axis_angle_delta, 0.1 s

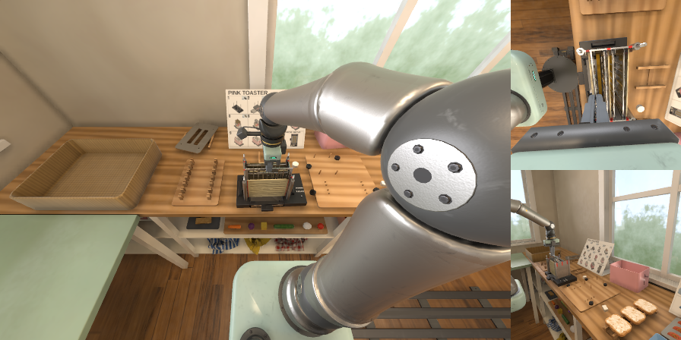R 396 101 1029, -1 0 -100, 100 3 0, 2. Base. Camera 9 150 1481, 64 0 -77, 0 -100 0

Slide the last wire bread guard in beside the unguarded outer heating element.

position: 0.0 0.0 -3.0; rotation: -0.73 -0.66 -0.17 0.2; gripper: 0.0
base: 0.0 0.0 0.0
